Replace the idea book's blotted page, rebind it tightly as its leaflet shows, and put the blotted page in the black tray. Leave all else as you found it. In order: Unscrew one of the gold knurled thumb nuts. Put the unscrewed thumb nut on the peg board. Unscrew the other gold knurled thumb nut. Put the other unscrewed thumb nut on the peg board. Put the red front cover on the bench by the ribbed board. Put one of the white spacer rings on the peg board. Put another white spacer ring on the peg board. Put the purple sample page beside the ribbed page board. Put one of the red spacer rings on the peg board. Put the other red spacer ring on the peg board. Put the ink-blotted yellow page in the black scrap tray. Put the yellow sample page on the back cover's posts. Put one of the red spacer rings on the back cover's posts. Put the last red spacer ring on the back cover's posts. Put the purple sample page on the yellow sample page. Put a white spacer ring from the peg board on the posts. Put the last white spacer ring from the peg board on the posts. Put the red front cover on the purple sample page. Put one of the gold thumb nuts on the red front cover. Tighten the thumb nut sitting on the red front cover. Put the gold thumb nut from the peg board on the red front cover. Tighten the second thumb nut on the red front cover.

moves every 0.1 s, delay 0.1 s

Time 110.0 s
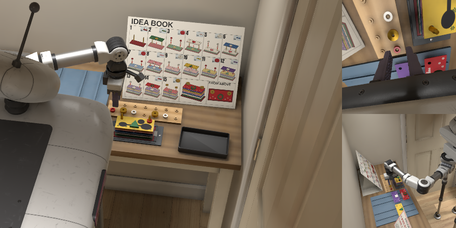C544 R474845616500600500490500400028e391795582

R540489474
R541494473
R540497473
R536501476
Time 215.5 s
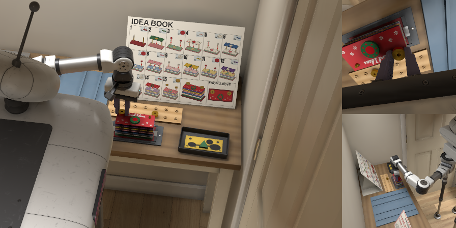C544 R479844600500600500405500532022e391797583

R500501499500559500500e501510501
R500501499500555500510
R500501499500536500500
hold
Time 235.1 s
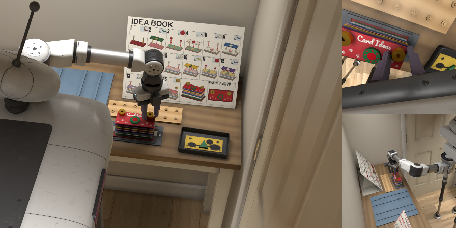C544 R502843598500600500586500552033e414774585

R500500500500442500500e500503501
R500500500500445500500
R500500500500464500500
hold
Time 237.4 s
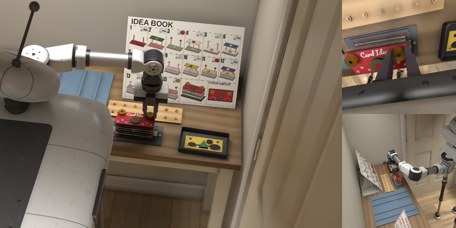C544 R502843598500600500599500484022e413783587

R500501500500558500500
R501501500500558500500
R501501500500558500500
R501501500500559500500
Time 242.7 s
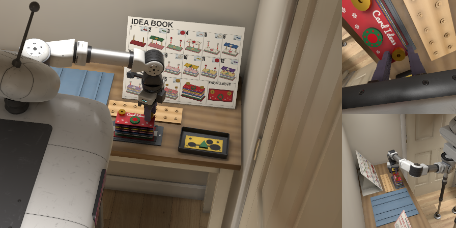C544 R502843598500600500532500595032e414774584

hold
R500500500500500500477
hold
hold
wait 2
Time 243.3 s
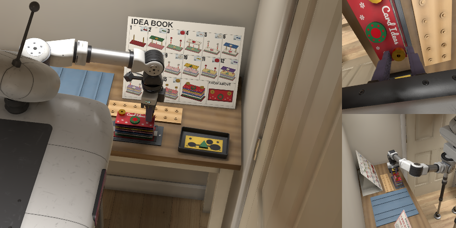C544 R502844598500600500519500598032e414774584

hold
hold
hold
R500500500500523500500
R500500500500546500500
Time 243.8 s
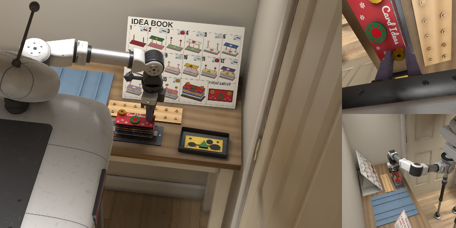C544 R502844598500600500519500598024e414774584

R500500500500558500500
R500500500500558500500
R500500500500558500500
R500500500500558500500
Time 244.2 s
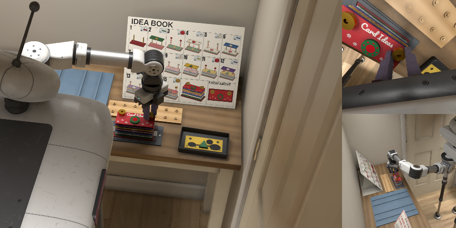C544 R502843598500600500579500561024e413778586

R500500500500558500500
R500500500500559500500
R500500500500559500500
R500500500500558500500
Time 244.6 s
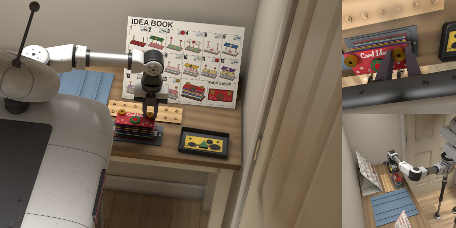C544 R502843598500600500599500484024e413783587

R500500500500558500500e501513503
R500501500500558500500
R500501499500558500500
R500501499500558500500
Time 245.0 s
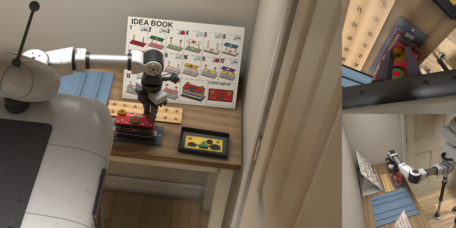C544 R502843598500600500556500417024e413787588

R500501499500559500500
R500501500500559500500
R500501500500559500500
R500501500500558500500
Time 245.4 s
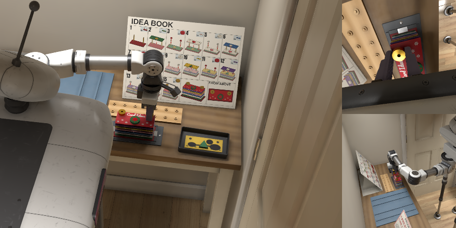C544 R502843598500600500477500403024e413790588

R500501499500558500500
R500501499500558500500
R500501500500559500500e501509501
R500501500500559500500
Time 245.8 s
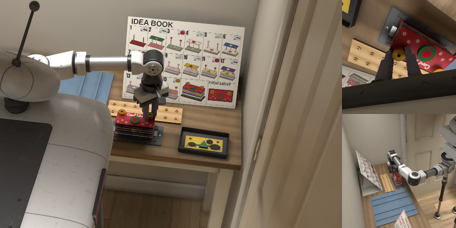C544 R502843598500600500413500451024e413793589

R500501500500558500500
R500501499500558500500
R500501499500558500500
R500501499500558500500
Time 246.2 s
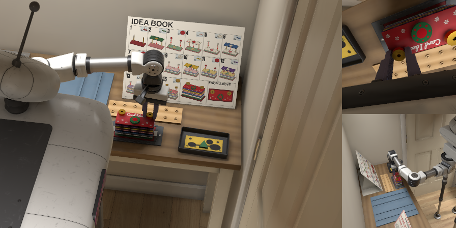C544 R502843598500600500405500530024e413795589

R500501499500559500500
R500501499500555500510
R500501500499536500508
hold
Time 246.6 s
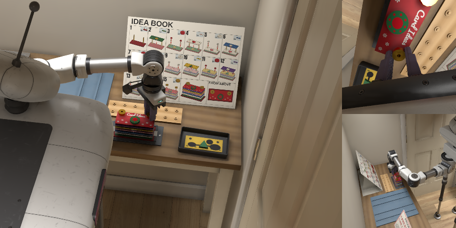C544 R503844598500600500456500590024e414797589

R500500500500502500500
hold
hold
hold
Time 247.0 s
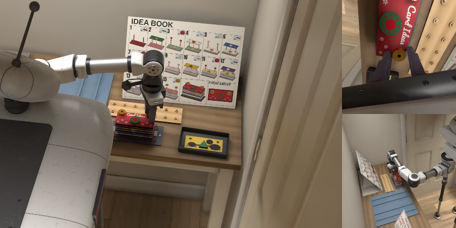C544 R502844598500600500468500595032e414797589

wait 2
R500500500500477500500e499501500
R500500500500455500500
R500500500500443500500
R500500500500442500500
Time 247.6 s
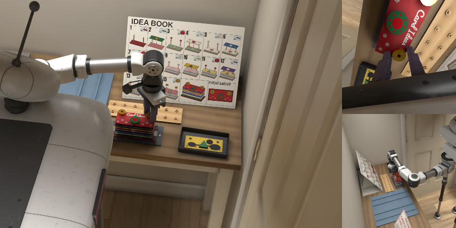C544 R502844598500600500441500581032e414797589

R500500500500442500500
R500500500500442500500e501499500
R500500500500441500500
R500500500500441500500
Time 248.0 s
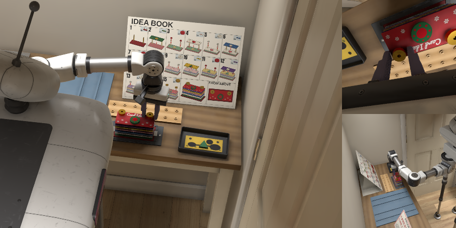C544 R502844598500600500401500512032e413795589

R500500500500442500500
R500500500500442500500
R500500500500442500500
R500500500500442500500
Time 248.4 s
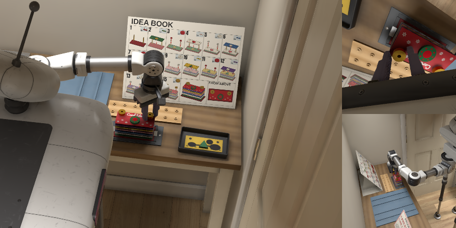C544 R503844598500600500424500435032e413793589

R500500500500442500500
R500500500500441500500
R500500500500441500500
R500499500500442500500e499495499
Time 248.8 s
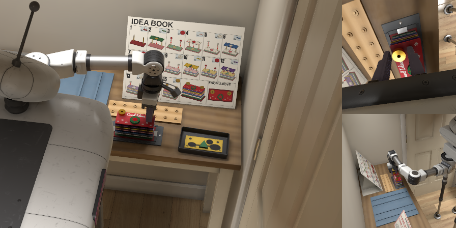C544 R502844598500600500495500400032e413790588

R500499500500442500500
R500500500500442500500
R500500500501442500500
R500500500501442500500
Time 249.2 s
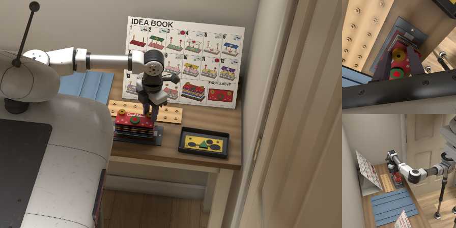C544 R503844598500600499570500429032e413787588

R500500500500442500500
R500500500500441500500
R500500500500441500500e500492498
R500499500500442500500
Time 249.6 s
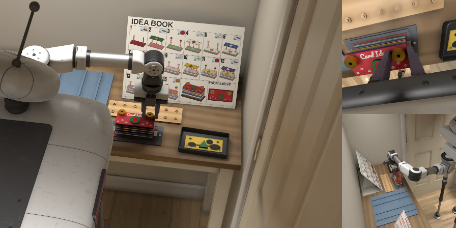C544 R502844598500600500600500503032e413782587

R500500500500442500500
R500500501500442500500
R500500500500442500500
R500500500500445500500
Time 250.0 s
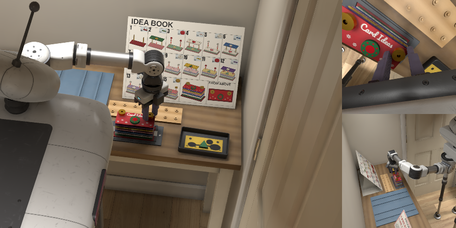C544 R503844598500600500566500575032e414778586

R500500500500464500500
hold
R500500500
R500500500500500500478
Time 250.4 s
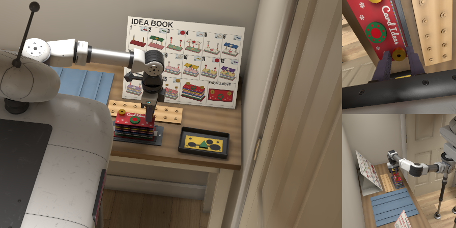C544 R502844598500600500519500598032e414774584

hold
hold
hold
hold
hold
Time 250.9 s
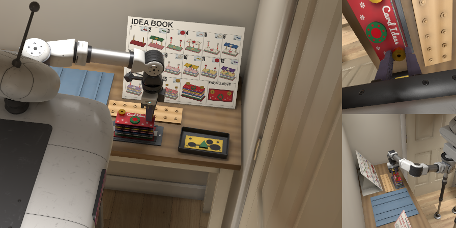C544 R502844598500600500519500598024e414774584

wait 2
R500500500500523500500
R500500500500546500500e497513504
R500500500500558500500
R500500500500558500500
